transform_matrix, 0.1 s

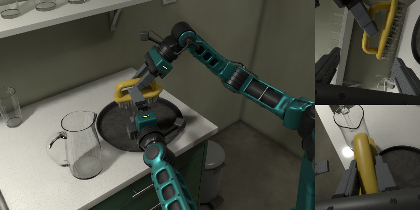R 593 -287 284, 65 24 -72, 38 -92 4, 30. L 580 -173 282, 45 -89 4, 0 -4 -100, 94. Camera 428 515 805, 10 -80 -60, -99 -12 0
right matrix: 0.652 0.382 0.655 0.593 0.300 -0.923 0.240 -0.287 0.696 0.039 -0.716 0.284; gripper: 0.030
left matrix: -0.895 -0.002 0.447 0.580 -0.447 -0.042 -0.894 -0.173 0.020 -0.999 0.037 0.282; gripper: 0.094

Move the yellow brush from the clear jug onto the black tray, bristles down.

right matrix: 0.686 0.258 0.680 0.600 0.200 -0.966 0.165 -0.320 0.699 0.022 -0.714 0.243; gripper: 0.001
left matrix: -0.897 -0.003 0.442 0.570 -0.442 -0.042 -0.896 -0.156 0.021 -0.999 0.036 0.281
